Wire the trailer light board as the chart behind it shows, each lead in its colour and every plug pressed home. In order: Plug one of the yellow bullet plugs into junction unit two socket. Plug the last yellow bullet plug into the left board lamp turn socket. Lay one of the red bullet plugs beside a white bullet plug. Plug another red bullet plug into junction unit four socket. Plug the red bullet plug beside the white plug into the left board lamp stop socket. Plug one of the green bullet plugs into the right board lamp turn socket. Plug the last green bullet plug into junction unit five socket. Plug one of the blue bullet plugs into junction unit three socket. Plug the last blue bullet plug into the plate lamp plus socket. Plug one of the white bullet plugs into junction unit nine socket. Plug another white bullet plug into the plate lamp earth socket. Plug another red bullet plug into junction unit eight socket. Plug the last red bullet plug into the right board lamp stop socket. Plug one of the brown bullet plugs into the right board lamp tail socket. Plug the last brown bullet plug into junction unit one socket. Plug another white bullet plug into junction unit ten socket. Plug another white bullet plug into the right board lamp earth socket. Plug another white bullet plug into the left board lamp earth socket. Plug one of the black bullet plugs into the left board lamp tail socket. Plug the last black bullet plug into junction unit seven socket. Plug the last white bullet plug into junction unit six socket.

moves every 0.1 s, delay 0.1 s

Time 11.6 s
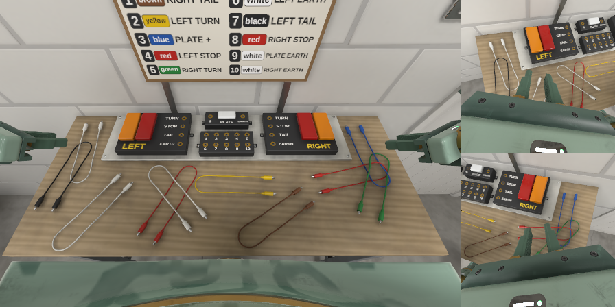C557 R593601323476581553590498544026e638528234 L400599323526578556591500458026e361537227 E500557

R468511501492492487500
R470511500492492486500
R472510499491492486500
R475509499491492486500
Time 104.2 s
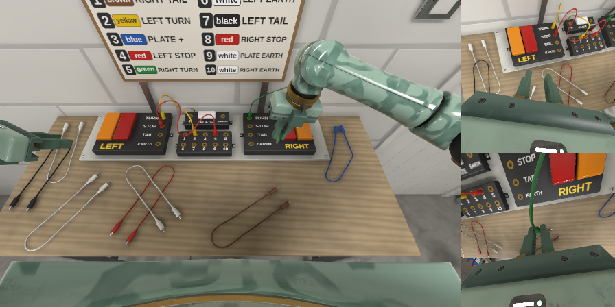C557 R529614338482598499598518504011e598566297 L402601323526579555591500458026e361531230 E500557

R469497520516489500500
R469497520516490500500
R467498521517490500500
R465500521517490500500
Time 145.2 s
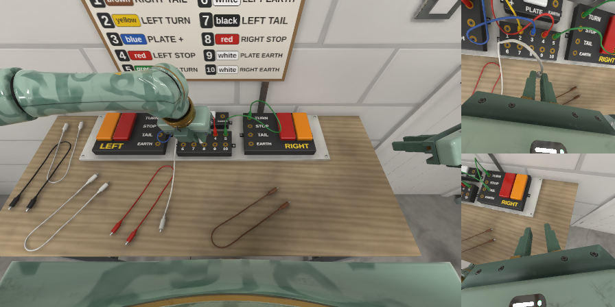C557 R598601323474579556591500542026e637523233 L481615338518594528598486484011e403552302 E500557

L513515524516509503500
L510523520515509503500
L506531513514507502500
L503534506511506501500
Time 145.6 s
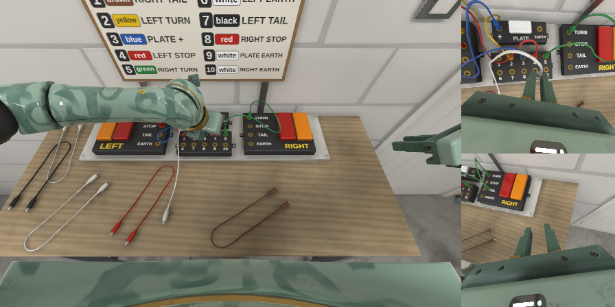C557 R598601323474579556591500542026e637523233 L486621347518587545596495471011e408558303 E500557

L500528502506503501500
L499519500
L499511499
L500505499
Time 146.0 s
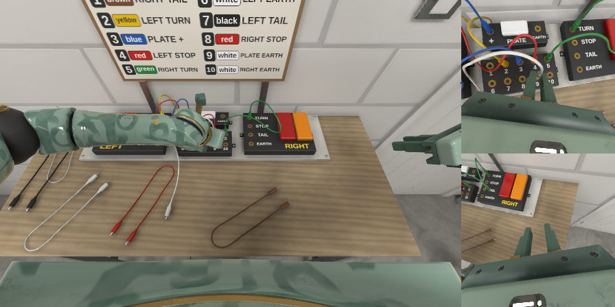C557 R598601323474579556591500542026e637523233 L487633349519583553594500466011e410567300 E500557

hold
hold
hold
hold
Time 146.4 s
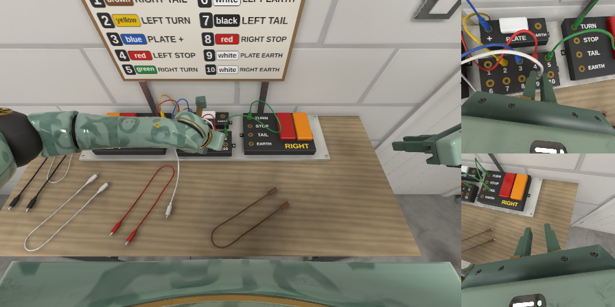C557 R598601323474579556591500542026e637523233 L487634349519583553594500466011e410567300 E500557

hold
hold
hold
hold
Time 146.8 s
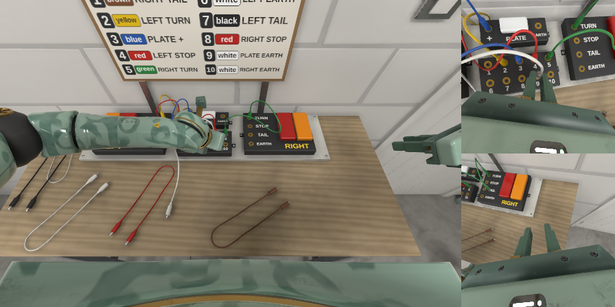C557 R598601323474579556591500542026e637523233 L487634349519583553594500466011e410567300 E500557

hold
hold
hold
L500502500
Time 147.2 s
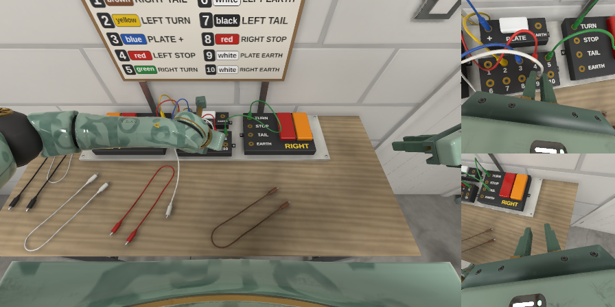C557 R598601323474579556591500542026e637523233 L487634349519583553594500466011e410567300 E500557

L500505501
L500507500
L500508500
L500509500
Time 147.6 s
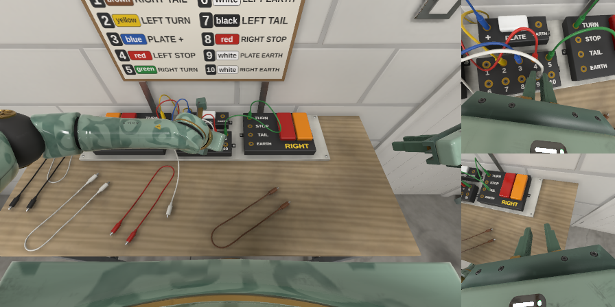C557 R598601323474579556591500542026e637523233 L487637349519583553594500466011e411569300 E500557

L499512499
L499514499e503503499
L499515500
L499512500
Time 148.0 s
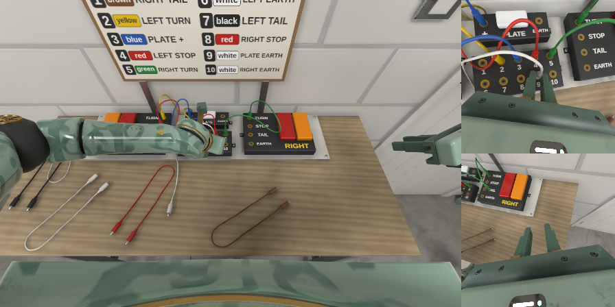C557 R598601323474579556591500542026e637523234 L488639350520582554594500466011e411570300 E500557

hold
hold
hold
L499505500
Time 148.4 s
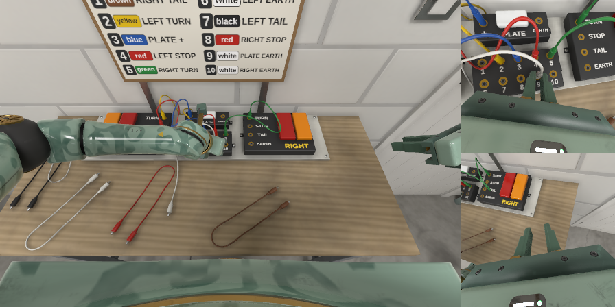C557 R598601323474579556591500542026e637524234 L488640350520581555594500466011e411570300 E500557

L500500500
L500499500
hold
hold
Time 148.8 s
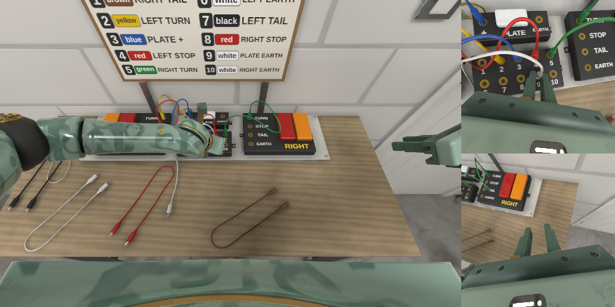C558 R598601323474579556591500542026e637523233 L488639349519583553594500466011e411569300 E500557

hold
L500498500500500500515
hold
hold
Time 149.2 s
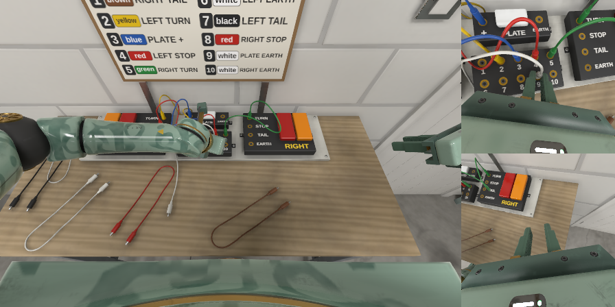C557 R598601323474579556591500542026e637523233 L488639349519583553594500466026e411569300 E500557

hold
hold
hold
L498489494
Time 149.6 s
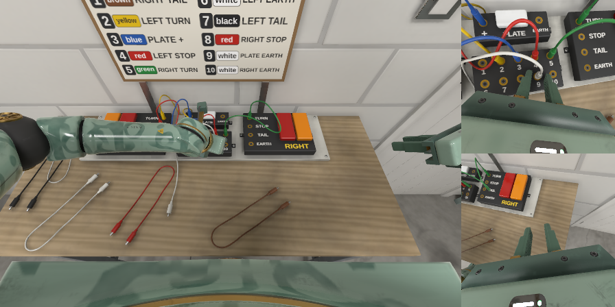C557 R598601323474579556591500542026e637523233 L488639349519583553594500466026e411569300 E500557

L495477487
L492469482497500500500
L491466478493499501500
L490473477489498503500e491475505
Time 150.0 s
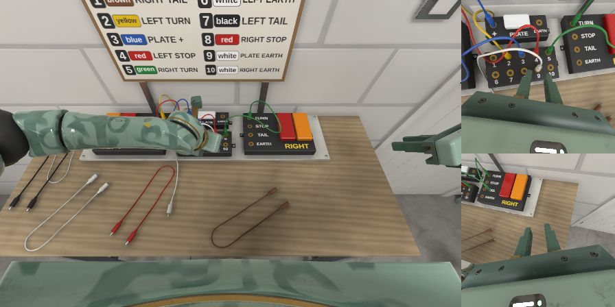C557 R598601323474579556591500542026e637523234 L484627342519585549594499466026e405563300 E500557

L490481478484498504500
L489489479482498504500
L489493479482498504500
L489496479482497504500
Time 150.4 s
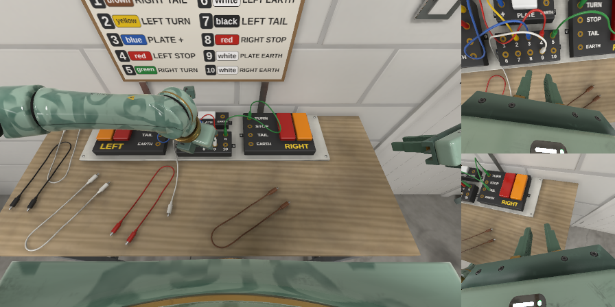C557 R598601323474579556591500542026e637523234 L480621333512595528595496470026e403554302 E500557

L488498480481497504500
L488500481481498504500
L489502481482498503500
L489503481482497504500
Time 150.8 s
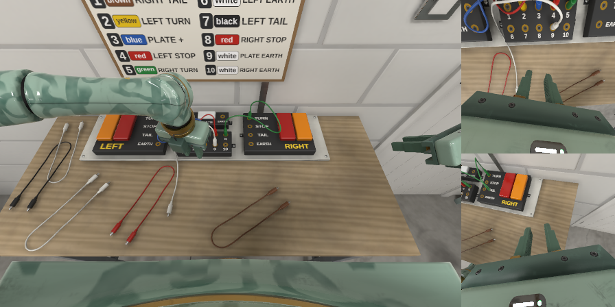C557 R598601323474579556591500542026e637523234 L475621325507600504596495474026e403551302 E500557

L489504483482497504500
L489505483482498504500
L489506484483498504500
L489506484482497504500
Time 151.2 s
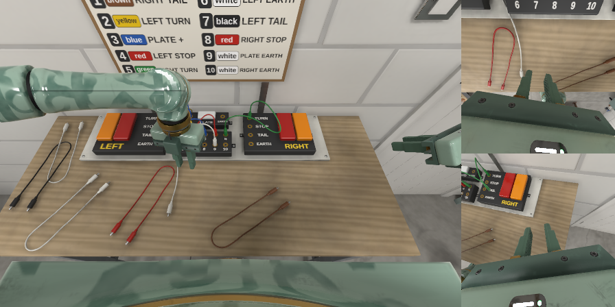C557 R598601323474579556591500542026e637523234 L470623318501597478598494480026e404550303 E500557

L490505484482497503500
L490506484483498503500
L490507484483498504500
L490507484483497504500
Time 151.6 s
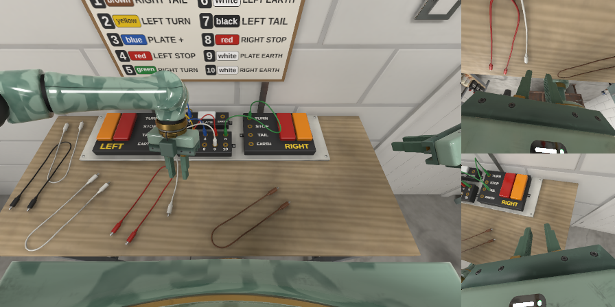C557 R598601323474579556591500542026e637523234 L465626310497586449599495486026e407552304 E500557

L490507485483498504500
L489509485483498504500
L489512485483497504500
L491516486483497503500
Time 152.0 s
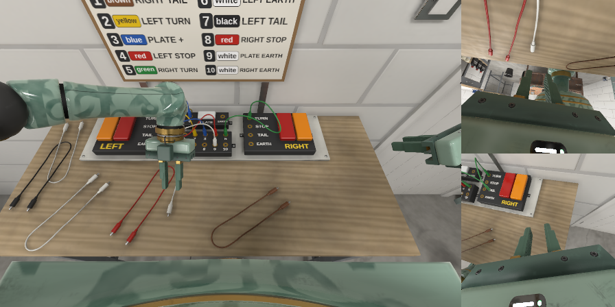C557 R598601323474579556591500542026e637523234 L461630304495572431599498490026e410555305 E500557

L492519488485498503500
L495518492490499502500
L498515496496500501500
L499510498
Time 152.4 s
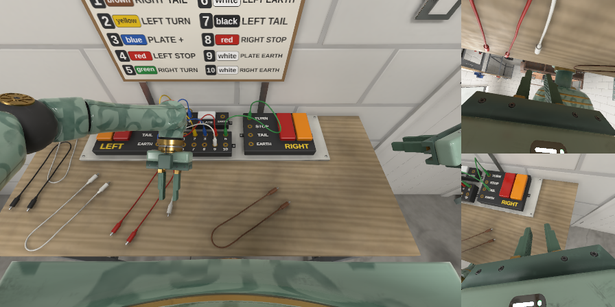C557 R598601323474579556591500542026e637523234 L458638300494557418600500493026e417565304 E500557

L499505499
hold
hold
hold
L496509497498500500500
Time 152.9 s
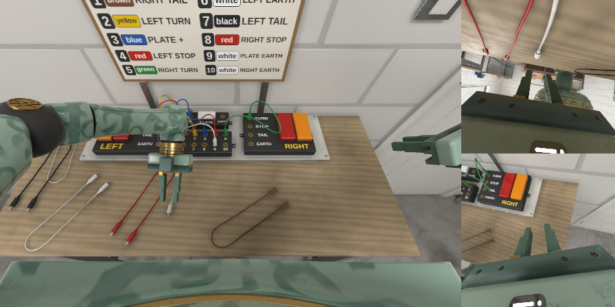C557 R598601323474579556591500542026e637523234 L458639299494557418600500493026e418565304 E500557

L492519494496501501500
L493523494497502501500e510522493
L496521497498501500500e509522492
L498516498e508516494
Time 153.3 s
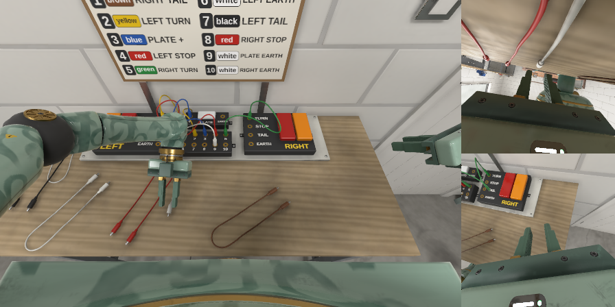C557 R598601323474579556591500542026e637523233 L455647298492553416600500491026e422574301 E500557

L500511499
hold
hold
hold
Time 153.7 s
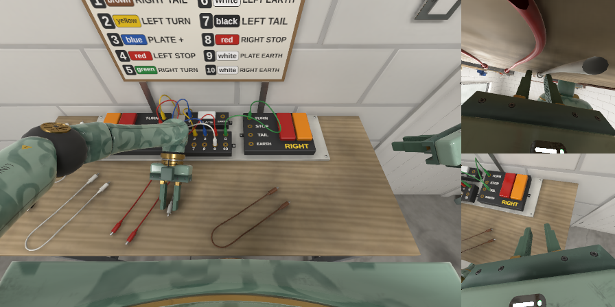C557 R598601323474579556591500542026e637523234 L455650298493552415600500491026e423576301 E500557

L500503500501500500474
L500502500
hold
hold
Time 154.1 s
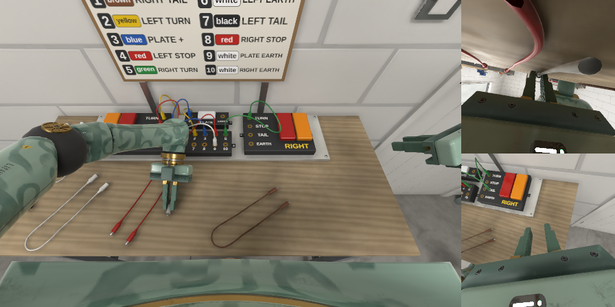C557 R598601323474579556591500542026e637523234 L455650298492552415600501491011e423576301 E500557

hold
hold
L499488500
L499474500502500500500
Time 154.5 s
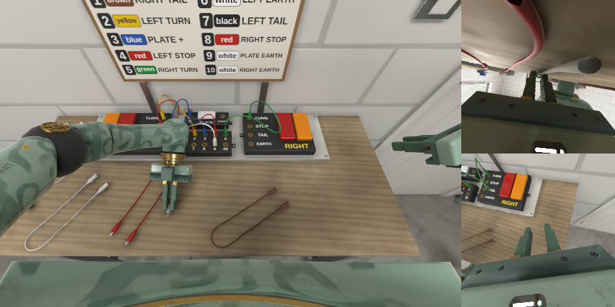C557 R598601323474579556591500542026e637523234 L455650298492552415600500491011e423576301 E500557

L500461502507500499500
L502453504511500499500
L505453511514499499500
L509458519516499499500
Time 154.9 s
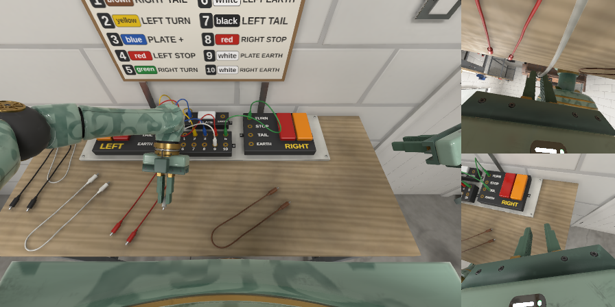C557 R598601323474579556591500542026e637523234 L455635299493561421600501491011e411563303 E500557

L514467527517499499500
L516476532517499499500
L517485535518499499500
L518492537518499499500
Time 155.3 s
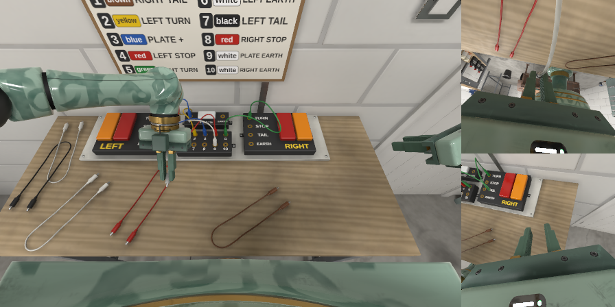C557 R598601323474579556591500542026e637523234 L462620312495582442600501493011e408549305 E500557

L517495538518499499500
L517497536518499499500
L517497536519499499500
L517497536519499499500
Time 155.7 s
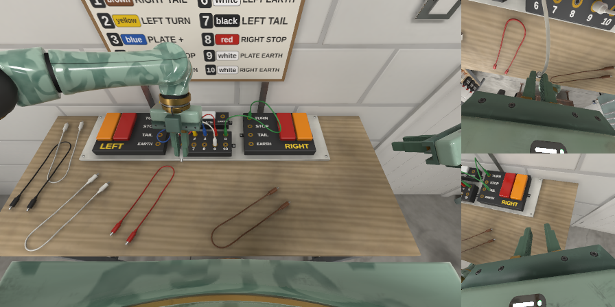C557 R598601323474579556591500542026e637523233 L470618328497594466600502495011e413547308 E500557

L516497536519499499500
L516497537519499499500
L517496538519499499500
L517495537518499499500
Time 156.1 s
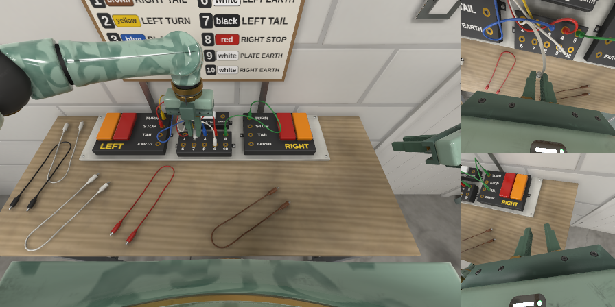C557 R598601323474579556591500542026e637523234 L476616343498600490600502497011e417546309 E500557

L517495538519499499500
L518496540519499499500
L520499542519499499500
L520503543519499500500
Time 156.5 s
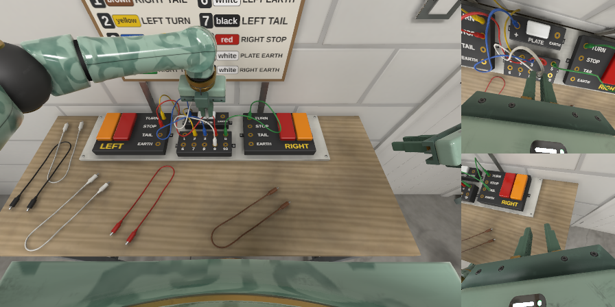C557 R598601323474579556591500542026e637523234 L484614360500598517600501498011e424547311 E500557

L518515541519499500500
L516528535517500499500
L510537523514500499500
L503538510510500500500
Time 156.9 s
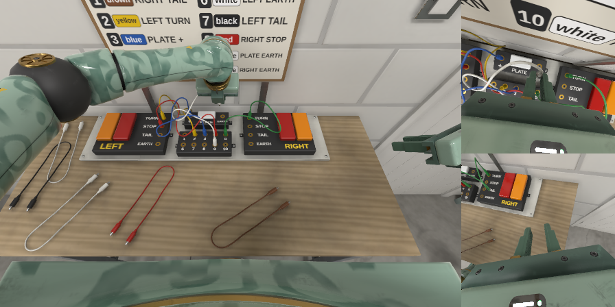C557 R598601323474579556591500542026e637523234 L492620377500591542600500500011e436553311 E500557

L500531503505500500500
L499520500
L499511499
L499506498
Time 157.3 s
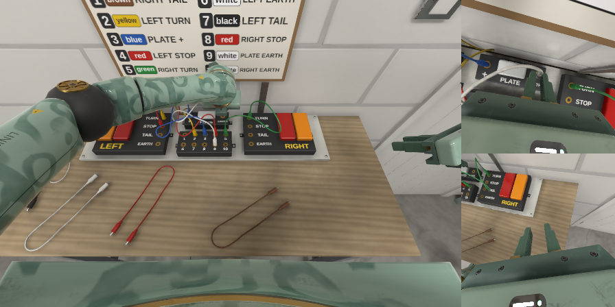C557 R598601323474579556591500542026e637523234 L493633380500586550600500500011e441561309 E500557

hold
hold
hold
L500504501
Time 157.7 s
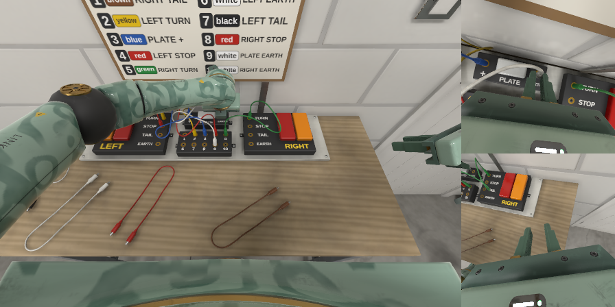C557 R598601323474579556591500542026e637523233 L493635380500587550600500500011e441562308 E500557

L500509501
L500510500
L499509500
L499510499
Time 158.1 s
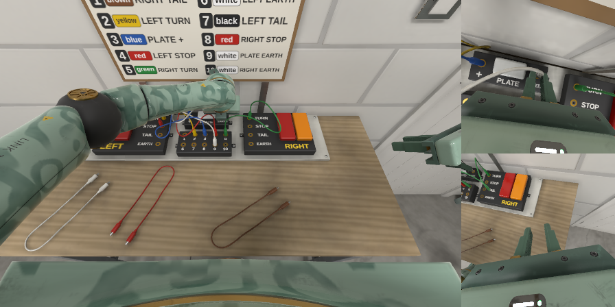C557 R598601323474579556591500542026e637523234 L493638381500586550600500500011e443564308 E500557

L499513499500500500500
L499517500
L499518500
hold
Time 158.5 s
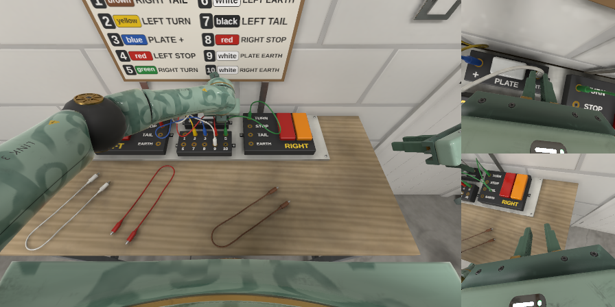C557 R598601324474579556591500542026e637524235 L493640382500585552600500500011e444566308 E500557

R500501503500500500500 L499516498
hold
hold
R500500502
L499516498
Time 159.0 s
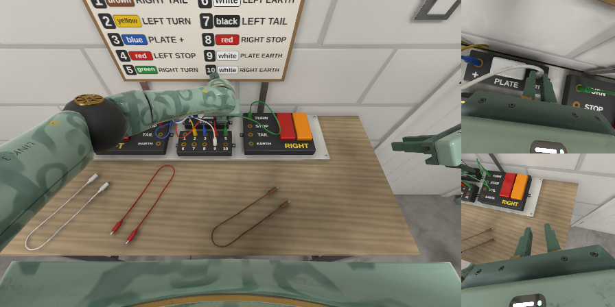C557 R598601324474579556591500542026e637524235 L493640382500585553600500500011e444566308 E500557

L499517498
L499519498
hold
hold
hold
